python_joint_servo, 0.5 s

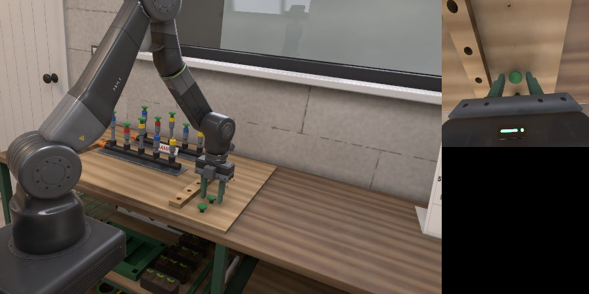R joints 23 42 99 0 39 -23, 438 -228 34, -1 0 -100, -1 -100 0, 45. Torso joints 478. Base. Camera -348 -562 508, 87 36 -34, 41 -91 10
arm.servo_j([0.396, 0.734, 1.730, 0.003, 0.683, -0.393])
arm.gripper.move(0.045)
torso.move(0.478)
base.move(0.000, 0.000, 0.000)

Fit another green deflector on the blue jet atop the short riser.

arm.servo_j([0.394, 0.712, 1.727, 0.003, 0.709, -0.391])
arm.gripper.move(0.023)
